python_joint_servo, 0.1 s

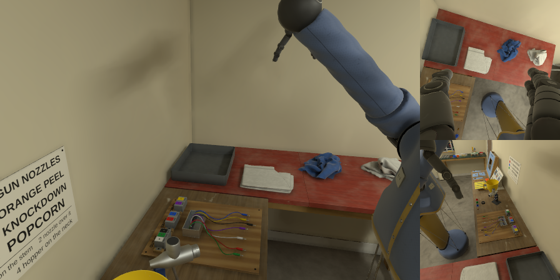R joints 131 -15 69 104 80 43 -34, 467 -674 734, -2 -38 -92, -97 -21 11, 152, tips 0 -92 177, 15 90 178, -15 90 178. Torso joints 798. Base. Camera 511 789 842, 23 -91 -36, -97 -25 1
arm.servo_j([2.283, -0.260, 1.205, 1.822, 1.396, 0.754, -0.593])
arm.gripper.move(0.152)
arm.move_thumb(0.000, -0.092, 0.177)
arm.move_index(0.015, 0.090, 0.178)
arm.move_middle(-0.015, 0.090, 0.178)
torso.move(0.798)
base.move(0.000, 0.000, 0.000)

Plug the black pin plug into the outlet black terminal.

arm.servo_j([2.250, -0.277, 1.217, 1.819, 1.312, 0.722, -0.628])
arm.gripper.move(0.141)
arm.move_thumb(0.000, -0.080, 0.177)
arm.move_index(0.015, 0.078, 0.178)
arm.move_middle(-0.015, 0.078, 0.178)
